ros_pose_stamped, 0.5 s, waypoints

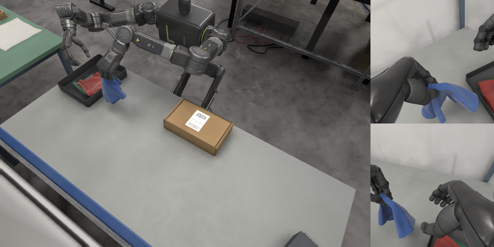R 558 -224 1119, -5 62 -78, 100 7 0, 51, tips 15 14 124, 21 80 125, 4 80 125, -13 80 122, -28 82 109. L 558 -82 1101, -1 -30 -95, -100 4 0, 0, tips 15 -36 125, 21 -51 126, 2 -49 126, -12 -47 121, -27 -49 110. Base. Camera 1081 671 1883, -51 -31 -80, -55 83 3
right_pose: {position: {x: 0.5580, y: -0.2242, z: 1.1190}, orientation: {x: -0.643, y: -0.691, z: -0.225, w: 0.242}}
right_gripper: {position: 0.0508}
right_thumb: {thumb_x: 0.0153, thumb_y: 0.0139, thumb_z: 0.1244}
right_index: {index_x: 0.0209, index_y: 0.0795, index_z: 0.1251}
right_middle: {middle_x: 0.0040, middle_y: 0.0799, middle_z: 0.1253}
right_ring: {ring_x: -0.0126, ring_y: 0.0799, ring_z: 0.1217}
right_little: {little_x: -0.0278, little_y: 0.0821, little_z: 0.1092}
left_pose: {position: {x: 0.5581, y: -0.0822, z: 1.1006}, orientation: {x: 0.684, y: -0.713, z: 0.108, w: 0.109}}
left_gripper: {position: 0.0000}
left_thumb: {thumb_x: 0.0145, thumb_y: -0.0356, thumb_z: 0.1251}
left_index: {index_x: 0.0205, index_y: -0.0507, index_z: 0.1257}
left_middle: {middle_x: 0.0016, middle_y: -0.0493, middle_z: 0.1264}
left_ring: {ring_x: -0.0124, ring_y: -0.0468, ring_z: 0.1215}
left_little: {little_x: -0.0272, little_y: -0.0493, little_z: 0.1096}
base: {forward: 0.0000, left: 0.0000, turn_left: 0.000}

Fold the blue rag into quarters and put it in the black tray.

right_pose: {position: {x: 0.5584, y: -0.2247, z: 1.1173}, orientation: {x: -0.643, y: -0.686, z: -0.231, w: 0.248}}
right_gripper: {position: 0.0512}
right_thumb: {thumb_x: 0.0153, thumb_y: 0.0134, thumb_z: 0.1245}
right_index: {index_x: 0.0212, index_y: 0.0805, index_z: 0.1250}
right_middle: {middle_x: 0.0040, middle_y: 0.0800, middle_z: 0.1249}
right_ring: {ring_x: -0.0129, ring_y: 0.0798, ring_z: 0.1216}
right_little: {little_x: -0.0278, little_y: 0.0814, little_z: 0.1094}
left_pose: {position: {x: 0.5588, y: -0.0807, z: 1.1022}, orientation: {x: 0.685, y: -0.715, z: 0.097, w: 0.098}}
left_thumb: {thumb_x: 0.0191, thumb_y: -0.0716, thumb_z: 0.1082}
left_index: {index_x: 0.0191, index_y: -0.0308, index_z: 0.1165}
left_middle: {middle_x: 0.0048, middle_y: -0.0386, middle_z: 0.1204}
left_little: {little_x: -0.0270, little_y: -0.0501, little_z: 0.1096}
base: {forward: -0.0002, left: 0.0000, turn_left: 0.000}
